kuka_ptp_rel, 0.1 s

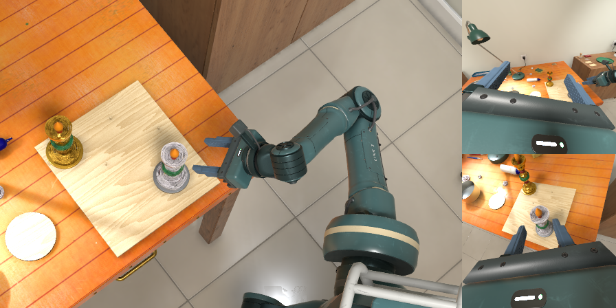R joints 21 73 8 144 -120 97 55, 398 -340 217, 73 -13 -67, -18 -98 0, 54. L joints 82 36 -24 120 -109 71 11, 435 83 494, 67 -74 -7, -73 -62 -29, 110. Torso joints 252. Base. Camera 410 213 1687, -4 -36 -93, -97 -19 12

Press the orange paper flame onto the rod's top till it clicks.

END
